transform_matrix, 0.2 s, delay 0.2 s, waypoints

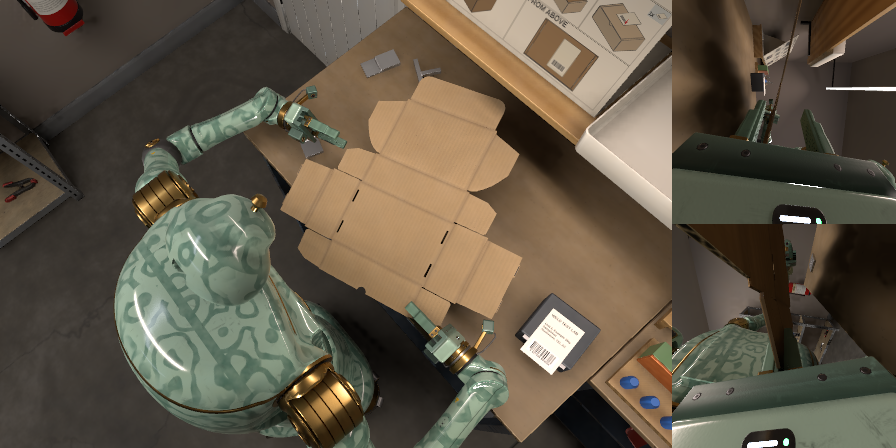R 323 -181 110, -4 100 2, 37 4 -93, 2. L 454 222 149, 30 -95 9, -22 2 98, 50. Base. Camera 159 -331 1225, 14 34 -93, 77 -63 -12
right matrix: 0.928 0.371 -0.042 0.323 0.030 0.038 0.999 -0.181 0.372 -0.928 0.024 0.110; gripper: 0.002
left matrix: 0.927 -0.221 0.302 0.454 0.314 0.017 -0.949 0.222 0.204 0.975 0.085 0.149; gripper: 0.050
base: 0.000 0.000 0.000

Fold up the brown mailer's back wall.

right matrix: 0.927 0.372 -0.048 0.323 0.035 0.040 0.999 -0.182 0.373 -0.928 0.024 0.110; gripper: 0.000
left matrix: 0.969 -0.238 0.062 0.477 0.079 0.061 -0.995 0.169 0.233 0.969 0.078 0.147; gripper: 0.036
base: 0.000 0.001 -0.001
